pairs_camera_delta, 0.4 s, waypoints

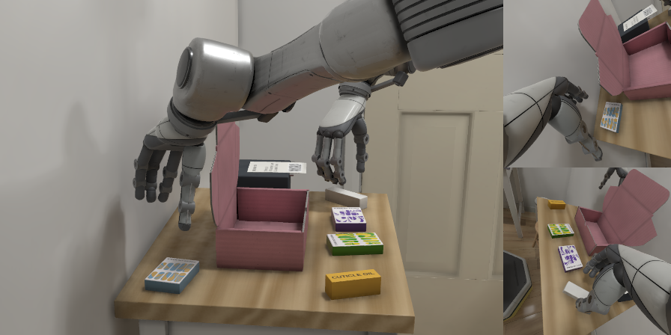R 193 8 1352, 18 95 26, -73 30 -61, 54, tips 13 16 134, 25 86 135, 6 86 135, -11 87 131. L -110 54 972, -13 96 25, 48 28 -83, 102, tips 9 8 134, 25 -110 136, 6 -110 135, -11 -111 131. Camera 449, 0 -96 -27

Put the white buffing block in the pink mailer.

R: position x=+0 y=+0 z=+0 grip=+1 thumb thumb_x=+0 thumb_y=+0 thumb_z=+0 index index_x=+0 index_y=+0 index_z=+0 middle middle_x=+0 middle_y=+0 middle_z=+0 ring ring_x=+0 ring_y=+0 ring_z=+0 | L: position x=-11 y=+30 z=+37 rotation rx=-2.3 ry=+23.9 rz=+9.9 thumb thumb_x=+0 thumb_y=+0 thumb_z=+0 index index_x=+0 index_y=+0 index_z=+0 middle middle_x=+0 middle_y=+0 middle_z=+0 ring ring_x=+0 ring_y=+0 ring_z=+0
